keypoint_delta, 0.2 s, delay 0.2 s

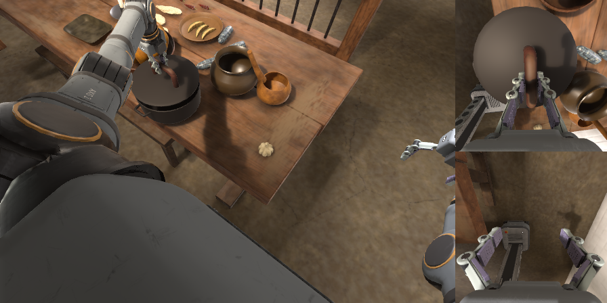R 531 604 264, 0 100 0, 79 0 -61, 106. L -239 630 680, -1 99 15, 62 -11 78, 20. Camera 839, 0 88 47, 100 0 0

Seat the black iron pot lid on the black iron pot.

R500500499501499500500500500 L501502496487502484512498516
